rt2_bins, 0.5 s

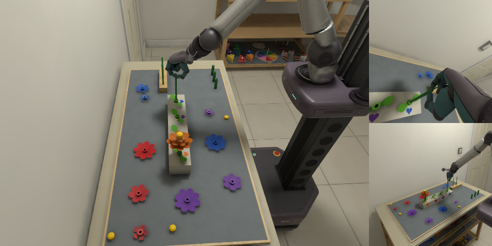R 614 -62 192, 7 -4 -100, 86 -50 8, 0, tips 18 35 106, 19 54 108, 7 44 66, -10 41 59, -22 41 53. Base. Camera 646 812 819, -6 -69 -72, -100 6 2

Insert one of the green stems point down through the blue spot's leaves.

0 128 128 123 128 128 128 254 128 128 128 128 128 128 128 128 128 128 128 128 128 128 128 128 128 128
